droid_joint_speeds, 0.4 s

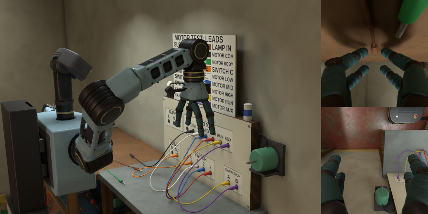R joints 18 136 4 93 -42 109 95, 320 -418 384, 0 0 -100, 0 100 0, 112, tips 19 -66 131, 19 66 131, -19 66 131, -19 -66 131. L joints 60 87 -83 57 48 -48 -9, 358 851 31, 8 76 -65, -99 11 0, 21, tips 18 19 131, 19 -19 131, -19 -19 131, -19 18 131. Torso joints 623. Base. Camera -310 -1424 691, 45 87 -20, 89 -46 -3

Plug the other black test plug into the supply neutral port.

[0.00, 0.00, 0.00, 0.00, 0.00, 0.00, 0.00, 0.00, 0.000, 0.000, 0.000, 0.000, 0.000, 0.000, 0.000, 0.000, 0.000, 0.000, 0.000, 0.000, 0.13, 0.22, 0.17, 0.49, -0.10, -0.39, -0.01, 0.80, 0.000, 0.000, 0.000, 0.000, 0.000, 0.000, 0.000, 0.000, 0.000, 0.000, 0.000, 0.000, 0.000, 0.000, 0.000, 0.000]
